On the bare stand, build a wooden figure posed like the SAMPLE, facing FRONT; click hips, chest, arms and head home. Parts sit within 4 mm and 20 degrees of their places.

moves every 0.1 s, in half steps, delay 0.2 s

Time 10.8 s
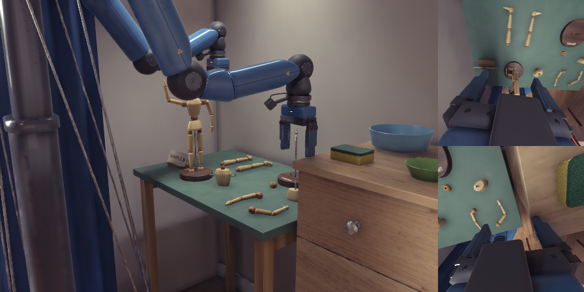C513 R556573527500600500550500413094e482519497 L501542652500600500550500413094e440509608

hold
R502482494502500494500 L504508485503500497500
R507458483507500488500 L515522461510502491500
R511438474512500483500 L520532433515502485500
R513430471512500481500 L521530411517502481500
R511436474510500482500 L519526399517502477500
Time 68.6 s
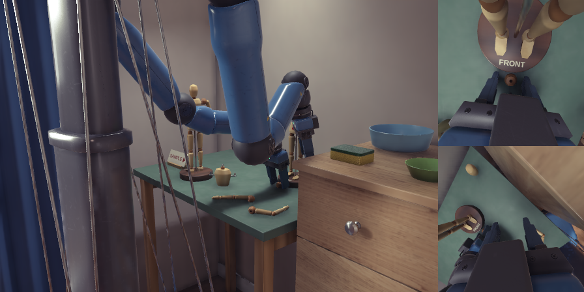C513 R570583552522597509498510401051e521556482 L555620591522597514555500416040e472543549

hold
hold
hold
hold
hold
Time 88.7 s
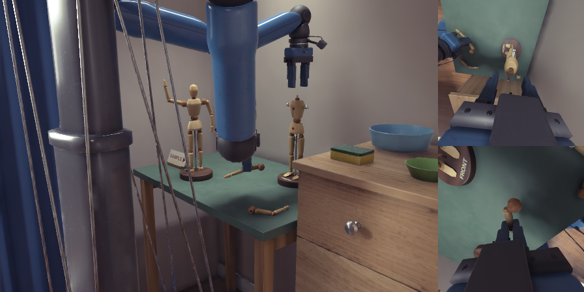C513 R527596578513597522489524404013e511555488 L571534604500600501581499558051e502494567

R542432559520484459500
R542432559520484459500
R540430559518484458500
R541430557518486458500
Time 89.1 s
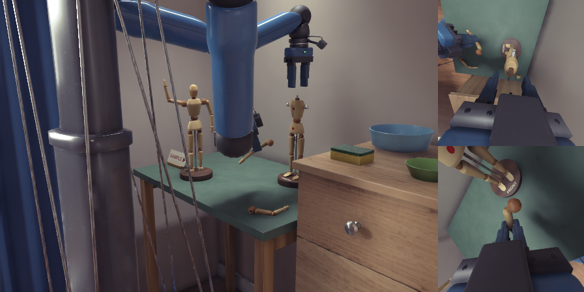C513 R537581591539584539511537408013e510554493 L571534604500600501581499558051e502494567

R541432557520486459500
R538434558520484459500
R538438558518484458500
R538444558518484458500
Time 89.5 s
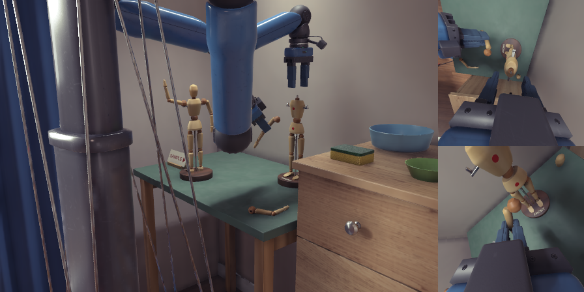C513 R546566604557562554534543416013e509552496 L571534604500600501581499558051e502494567

R539456556519486460500
R535468550518488464500
R527480538514490471500
R523492523509492478500
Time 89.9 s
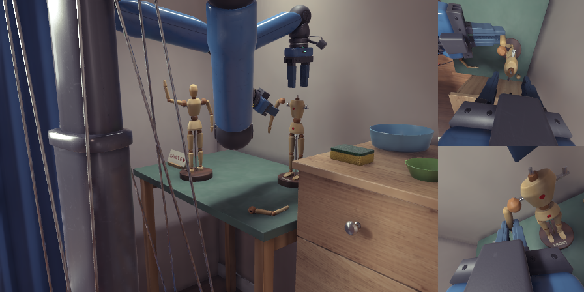C513 R555555617565534568556539427013e511550500 L571534604500600501581499558051e502494567

R518504503506496487500
R513510490
R508510486
R506506492
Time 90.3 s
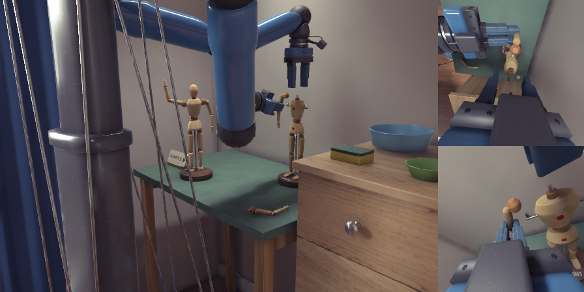C513 R559554621566520572564535432013e512551499 L571534604500600501581499558051e502494567

hold
R501502498
hold
hold
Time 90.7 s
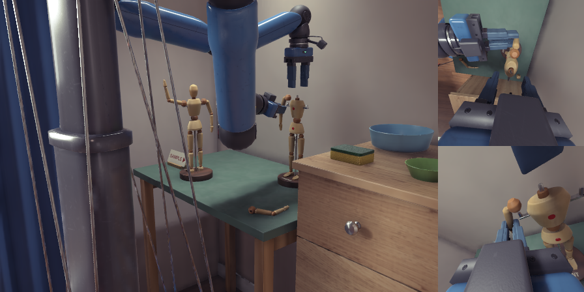C513 R560555620566520572564535432013e512551498 L571534604500600501581499558051e502494567

hold
R498504499
R498508499499498502500
R498510499
R500510500
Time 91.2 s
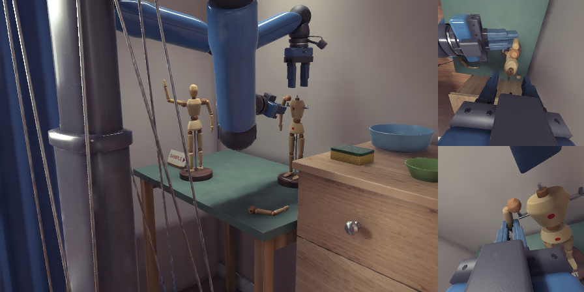C513 R560556619566521572564535432013e512551498 L571534604500600501581499558051e502494567

R498510499
R498508499
R500508500
R500510500
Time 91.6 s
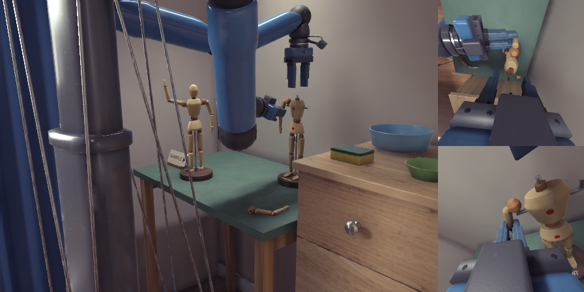C513 R560558619565521573564535432013e512552497 L571534604500600501581499558051e502494567

R500510500
R498514499
R498518499
R500522500
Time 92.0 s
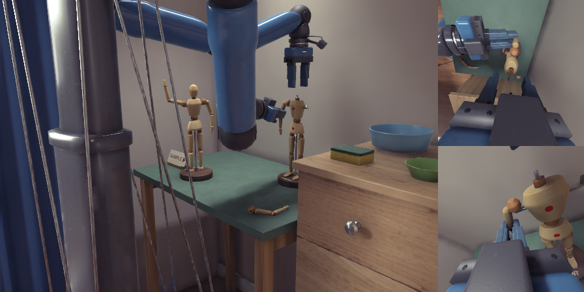C513 R560559619565520573565535432012e512551497 L571534603500600501581499558051e502494567

R500526500
R501502503498500504500
hold
R501500503
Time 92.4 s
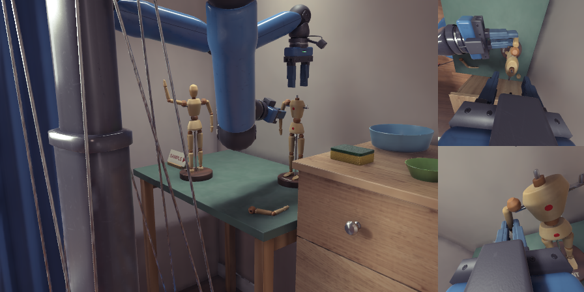C513 R560559619566519573565534432012e512551497 L571534603500600501581499558051e502494567

hold
hold
hold
hold
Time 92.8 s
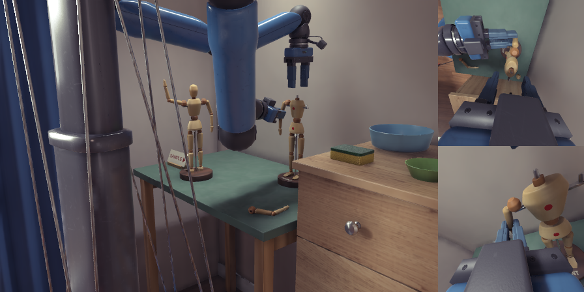C513 R560559619566520573564535432012e512552497 L571534604500600501581499559051e502494567

R501502503500498500514
R500502500499498502500
R500502500
hold
hold
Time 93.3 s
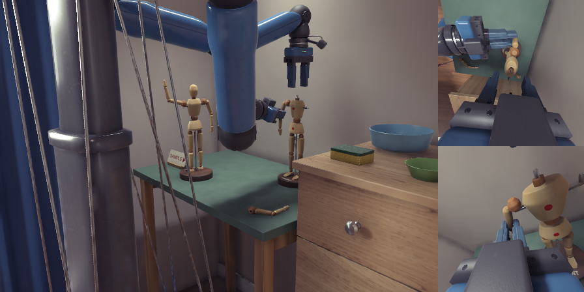C513 R560559619565521573565535432016e512552497 L571534604500600501581499558051e502494567

hold
hold
R488496486
R476494470499502502500
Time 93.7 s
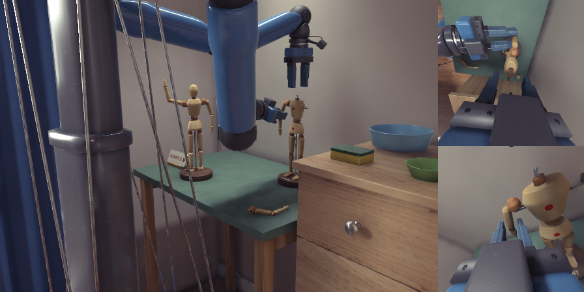C513 R560560619565521573565535432026e512552497 L571534604500600501581499558051e502494567

R471510446493506512500
R471534425487512525514
R474552413483516534500
R479562406480520541500
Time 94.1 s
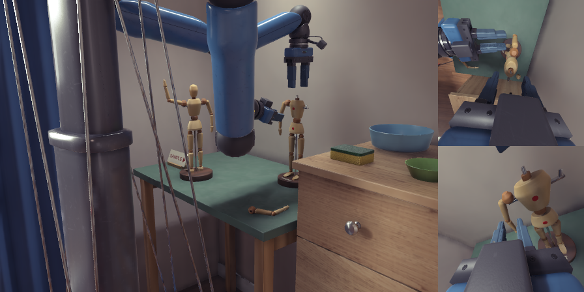C513 R554563608566531569558538428026e510555489 L571534604500600501581499558051e502494567

R479566406479520543500
R477566407479520543500
R476566405477520543500
R476564405477520543500
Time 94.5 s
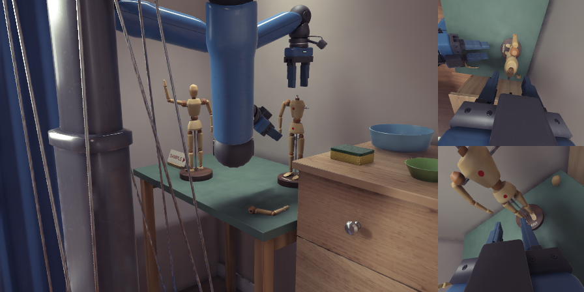C513 R549577588560560553534541415040e509558479 L571534604500600501581499558051e502494567

R476564405479522543500
R474564404479522543500
R474562404477520543500
R473560406477520543500
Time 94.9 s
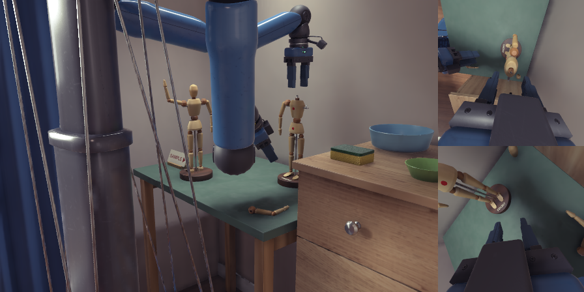C513 R543591567543584533508533406040e509560470 L571534604500600501581499558051e502494567

R471560405479522543500
R471558405479520543500
R473552412481518540500
R476546424483516534500
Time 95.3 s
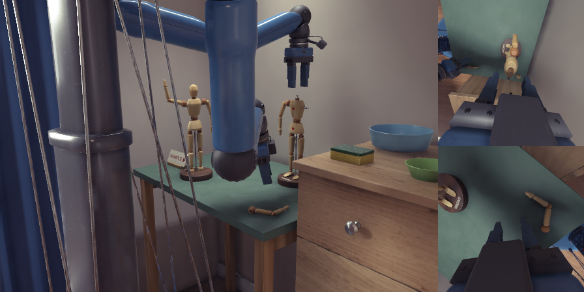C513 R537604546516598514485517403040e508560461 L571534604500600501581499558051e502494567

R481534444486512527500
R488522462490508518500
R491514475493506510500
R495510482495504507500
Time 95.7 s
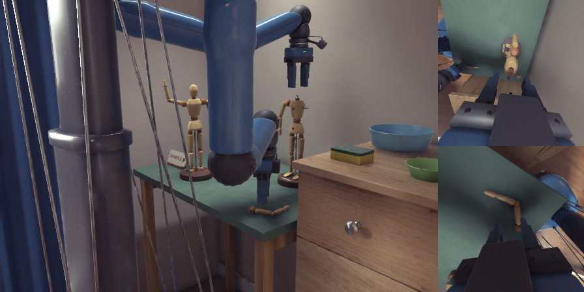C513 R533612533496600504474503404040e507560456 L571534604500600501581499558051e502494567

R498506490498502506500
hold
hold
hold
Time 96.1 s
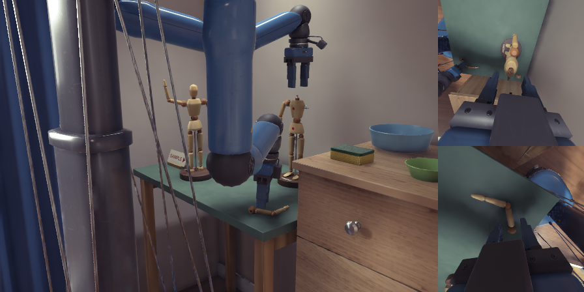C513 R532613530492600502472500404040e506560455 L571534604500600501581499558051e502494567

R497514501499500497500
R497530503
R497530503501502498500
R499520502501502498460
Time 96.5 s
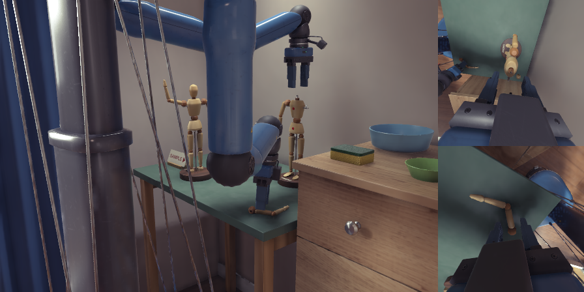C513 R531617530493600501472499404040e506560455 L571534604500600501581499558051e502494567

R498514499
R497508501
R500504500
hold
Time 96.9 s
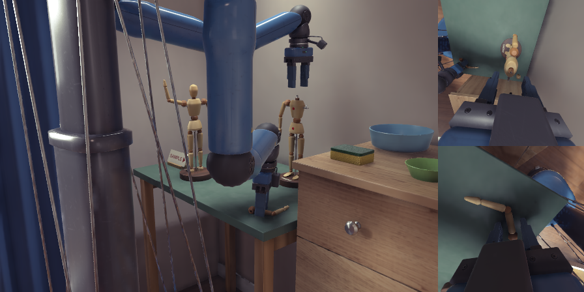C513 R531620531494600502471500404038e506560455 L571534604500600501581499558051e502494567

R500500500
hold
hold
hold
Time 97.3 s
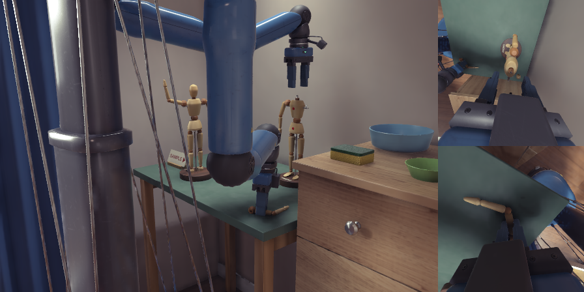C513 R531620531494600502471500404013e506560455 L571534604500600501581499558051e502494567

R500478500
R502456505503500499500
R518440523511504490500
R536430544520506478500
R549426558528508471500
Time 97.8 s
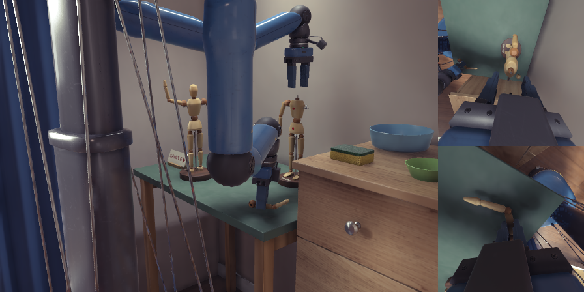C513 R533612533497600506470504405013e506560455 L571534604500600501581499558051e502494567

R554426567534510467500
R555424569535510465500
R556422568535512465500
R558422567535512465500
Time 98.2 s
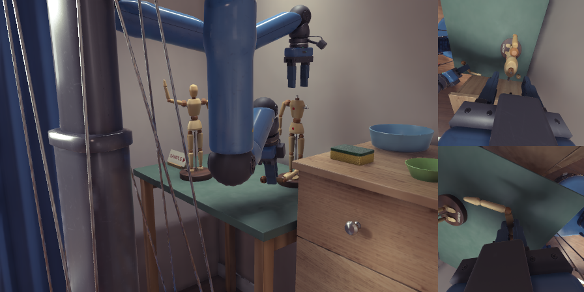C513 R545596547522594528468534411013e507560457 L571534604500600501581499558051e502494567

R556422568535510465500
R555420565535510465500
R555420565535510465500
R555420565535510465500
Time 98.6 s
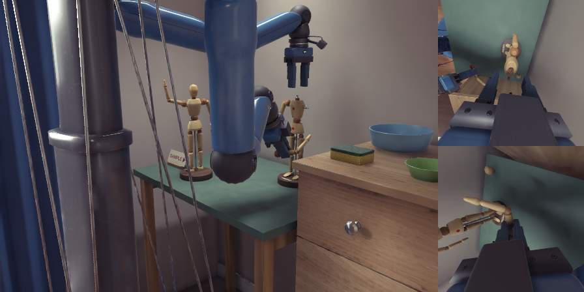C513 R557578562548574547474563427013e509560461 L571534604500600501581499558051e502494567

R554418562535510465500
R554418562535510465500
R554418562535510465500
R551418559535510465500
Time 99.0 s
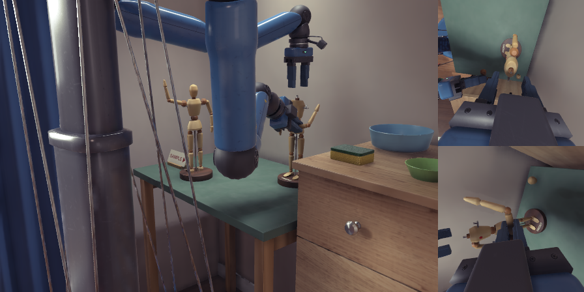C513 R570560576568544558489585448013e510560469 L571534604500600501581499558051e502494567

R546422555533510469500
R537440544526508474500
R528458532519506480500
R516482518512504488500
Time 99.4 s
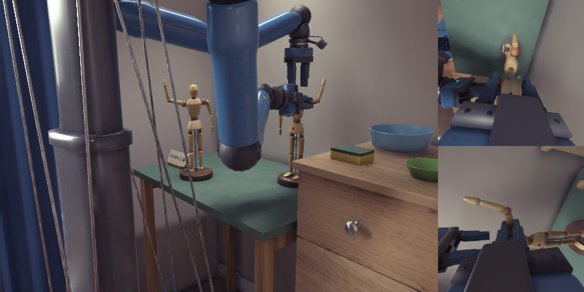C513 R580543588579513560508595470013e513558479 L571534604500600501581499558051e502494567

R509500508507502494500
R504508502
R502508501
R500506500
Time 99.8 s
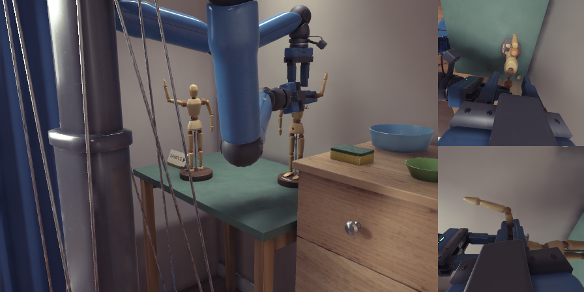C513 R582542591581504559513596476013e514557481 L571534604500600501581499558051e502494567

hold
hold
hold
R498502499501500498500
R497506497
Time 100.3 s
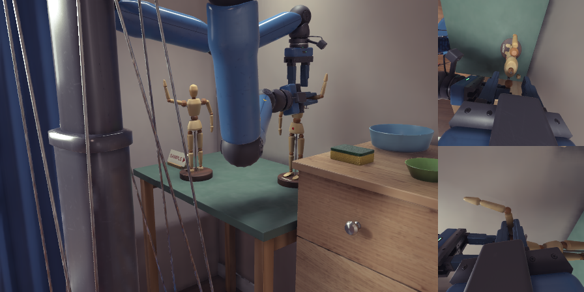C513 R583543591581504559513596476013e514557481 L571534604500600501581499558051e502494567

R497510497503498497500
R499510497
R500508500
R500508500
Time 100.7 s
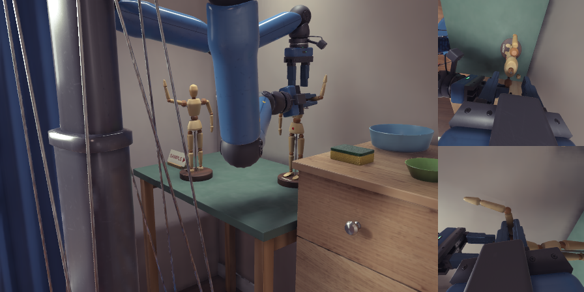C513 R582544590580502559515596477013e514558480 L571534604500600501581499558051e502494567

R500512500
R499514502
R497512501
R497510501
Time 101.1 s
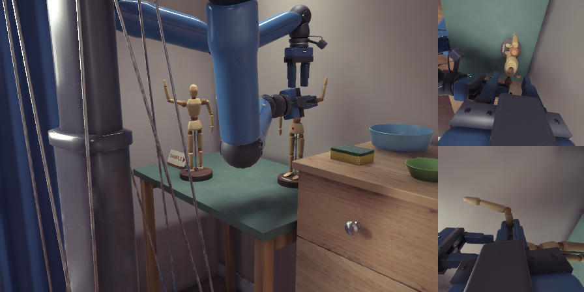C513 R582546590580501559515596478013e514558479 L571534603500600501581499558051e502494567

R497514501
R497518501
R497520501
R497524501
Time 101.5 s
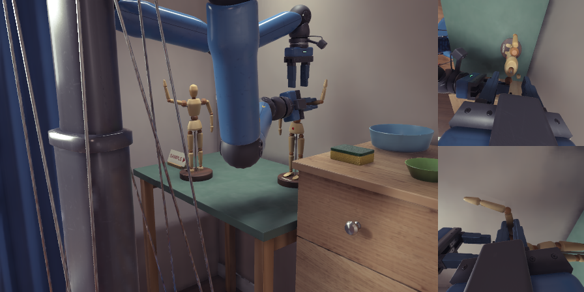C513 R582547590581500559515597479013e514558479 L571534603500600501581499558051e502494567

R499502502497500501500
hold
hold
hold
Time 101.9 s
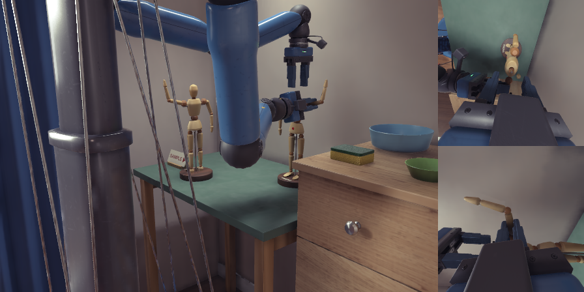C513 R583547590581500559516596478013e514558479 L571534603500600501581499559051e502494567

hold
hold
R495502502498498504515
hold
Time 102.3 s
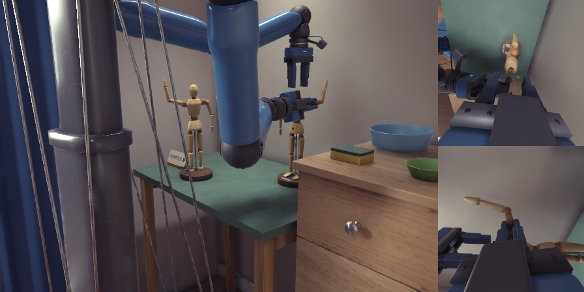C513 R583547590581500559516596478013e514558479 L571534603500600501581499558051e502494567

hold
hold
R498500499500500500500
hold
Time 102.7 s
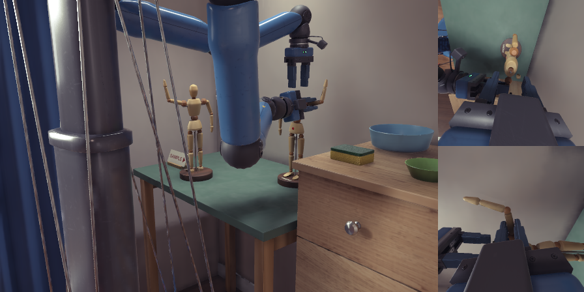C513 R582547590580502560515596478028e514558479 L571534604500600501581499559051e502494567

R492500492 L490508513502504501500
R479500482 L472524536502510501500
R477504468491498501500 L451540557504514502500
R488512458476496500500 L438550573506518501500
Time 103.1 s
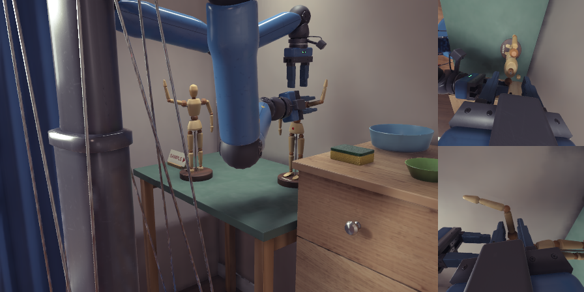C513 R581547589580502560515596478028e513558477 L569536606500600502582499557051e500497569

R503522453467494501529 L432558573506522501500
R517530455462492501500 L427564562506524501500
R526540461459492500500 L428574536508524501500
R531550468456492501500 L430582507508524501500
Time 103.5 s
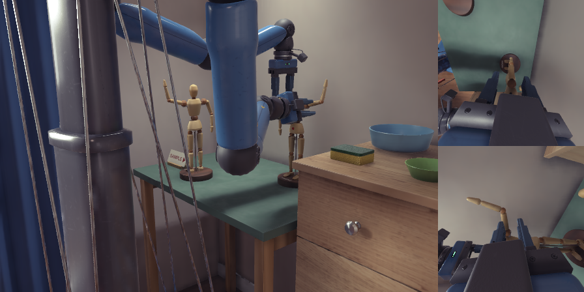C513 R579551580578514561515591460028e511560468 L556547621500600506590497543051e490510574

R536560476454490502500 L431584479508524501500
R537566485454490502500 L437582455509522499500
R537574494452490501500 L442580442509520499500
R538578499452490501500 L446580438507518499500
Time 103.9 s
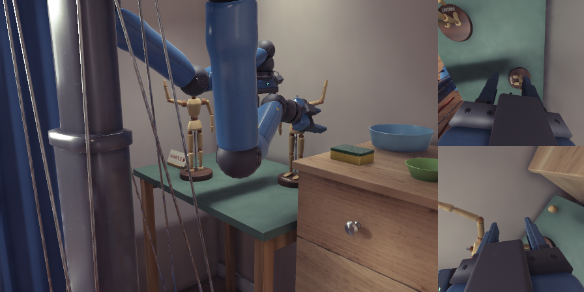C513 R587563574573535558518573434057e512560469 L540565621501599512596495526051e476533566

R539582501452490501500 L446580438507518499500
R541584507452490501500 L445580440509520499500
R542588514452490499500 L449574441506518501500
R540592517452490499500 L454568445504516500500
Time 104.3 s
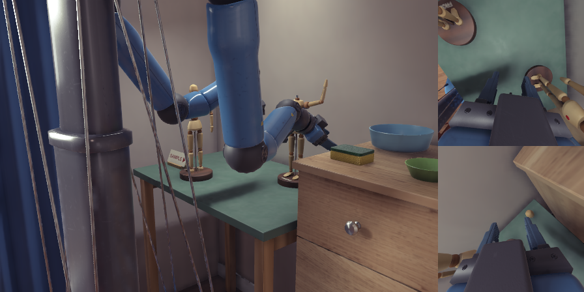C513 R595581574569555547524544413057e518558478 L527583607505598518599493511051e459550551

R538586518459492500500 L464554458504514500500
R532572516466494498500 L474538469504510500500
R523554512474494500500 L484522482503506499500
R514536508482496501500 L492510492
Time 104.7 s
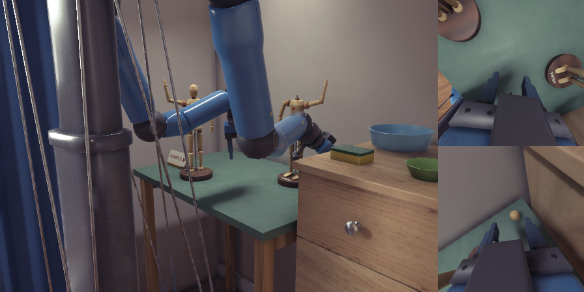C513 R604601578567568531530513406057e527552492 L518597597508597521600492499051e447556541

R509524504489498500500
R506516502491498501500
R504508502
hold
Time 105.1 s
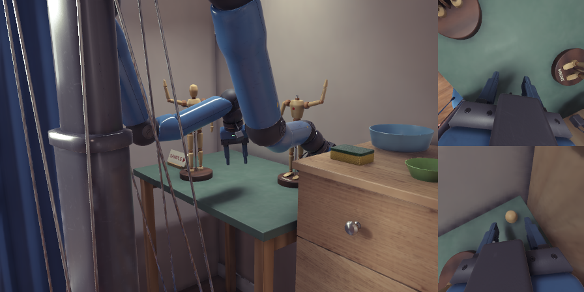C513 R608609579566571524533501406057e530548498 L517599595508597522600492497051e445557540

R500500500
hold
hold
R515510504501502498500
R531520509
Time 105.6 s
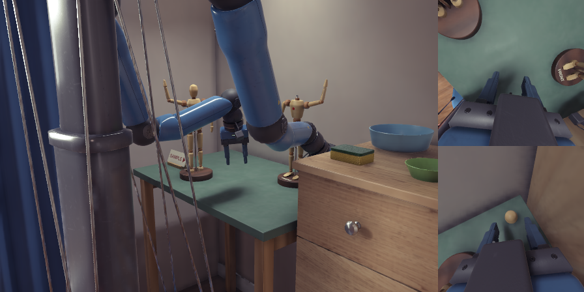C513 R608609580566572523533500406057e531548499 L517599595508597522600492497051e446557540

R532524512501502498500
R525522508
R515516504
R510510502500500500460
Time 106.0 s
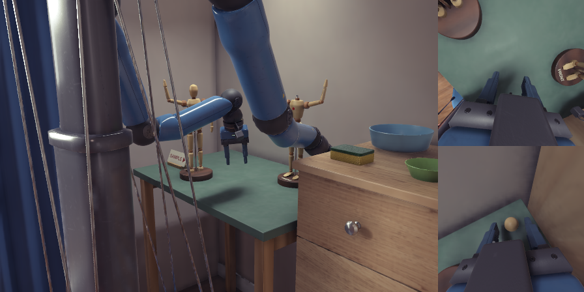C513 R614614582567571522532500405057e536542506 L517599595508597522600492497051e446557540

R507506503500500500460
R506504502500500500460
hold
R500502500
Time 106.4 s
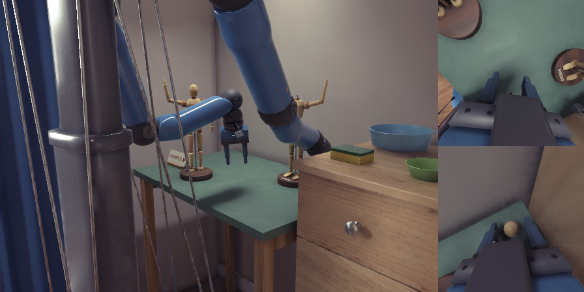C513 R616616582567571522532500405057e539538509 L517599595508597522600492497051e446557540

R500500500500500500460
R500498500500500500467
hold
hold
